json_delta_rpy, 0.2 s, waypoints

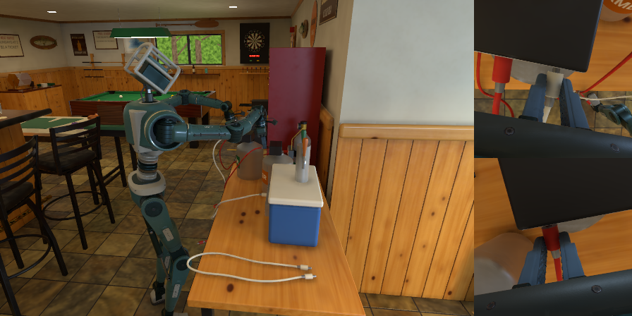R 629 -111 1071, 18 -10 -98, -55 -84 -1, 17. L 570 125 1068, 25 -24 -94, -68 -73 1, 18. Base. Camera -208 -1473 1605, 41 84 -36, 90 -44 -1

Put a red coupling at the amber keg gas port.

{"right": {"position": {"x": -1.0, "y": 0.0, "z": 1.0}, "rotation": {"roll": 0.0, "pitch": 0.5, "yaw": 0.0}, "grip": 0.30}, "left": {"position": {"x": 0.0, "y": 0.0, "z": 1.0}, "rotation": {"roll": -0.1, "pitch": -0.2, "yaw": 0.0}, "grip": 0.00}, "base": {"forward": -0.2, "left": 0.0, "turn_left": 0.0}}
